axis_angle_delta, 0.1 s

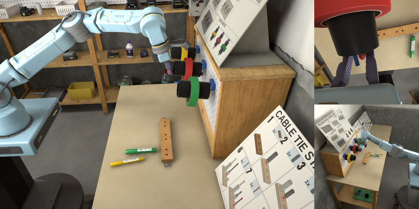R 740 35 239, 29 1 -96, 0 -100 -1, 26. Camera 705 -761 643, -2 82 -57, 100 -1 -5

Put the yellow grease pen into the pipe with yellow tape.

position: 0.0 -0.1 0.0; rotation: 0.17 -0.79 0.59 0.1
